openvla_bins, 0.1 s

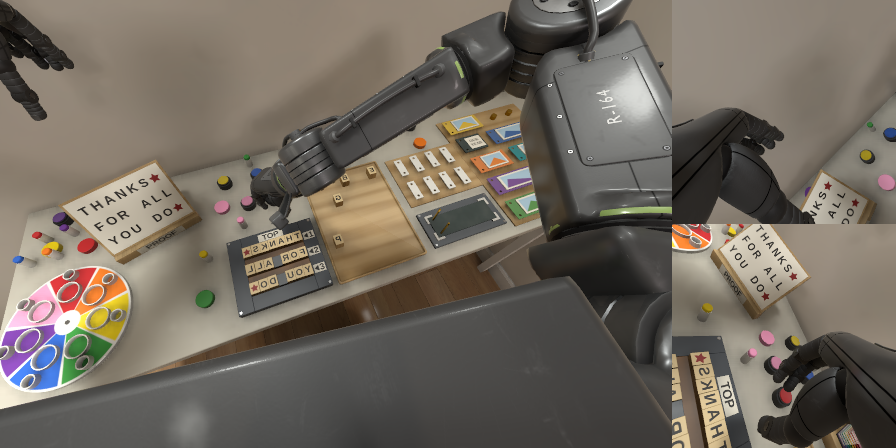R -120 -32 512, 0 47 88, -85 -47 25, 32, tips 13 17 104, 20 62 105, 5 62 105, -9 34 55, -18 33 50. L -346 -169 310, 0 48 88, 22 86 -47, 81, tips 13 10 103, 18 -89 104, 3 -90 105, -11 -90 102, -24 -88 86. Base. Head -13 61. Camera 586, 0 -48 -88

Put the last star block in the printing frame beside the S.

130 126 127 127 127 126 102 128 128 128 128 128 128 128 128 128 128 128 128 128 128 128 128 128 128 128 128 128 255 128 128 128 128 128 128 128 128 128 128 128 128 128 128 128 128 128 128 128 128
